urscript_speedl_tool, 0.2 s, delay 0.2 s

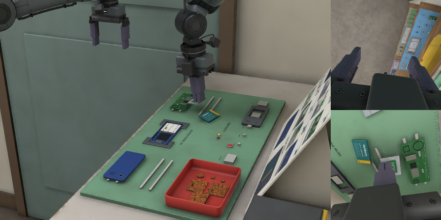R 82 609 1352, 11 99 -4, -83 12 55, 0. L -182 535 1612, 0 100 0, 93 0 -37, 94. Base. Camera 661, -1 43 90, 100 2 0

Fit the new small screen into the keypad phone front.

speedl(in_tool([0.105, -0.044, -0.003, -0.05, 0.05, 1.85]), a=5) # right
rq_move(244) # right
speedl(in_tool([0.000, 0.000, 0.000, 0.00, 0.00, 0.00]), a=5) # left
rq_move(0) # left
set_base([0.000, 0.000, 0.00])
